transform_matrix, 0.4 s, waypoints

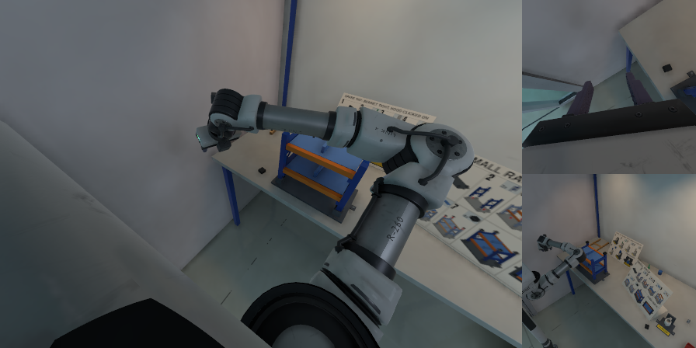R 552 411 301, 25 58 -77, 90 -44 -4, 58. Base. Head 32 46. Camera 239 42 641, 59 36 -72, 52 -85 0
matrix: 0.364 0.898 0.247 0.552 0.684 -0.437 0.584 0.411 0.633 -0.044 -0.773 0.301; gripper: 0.058
base: 0.000 0.000 0.000
head: 0.551 0.800

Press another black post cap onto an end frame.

matrix: 0.685 0.527 0.503 0.629 0.438 -0.849 0.295 0.400 0.583 0.018 -0.812 0.211
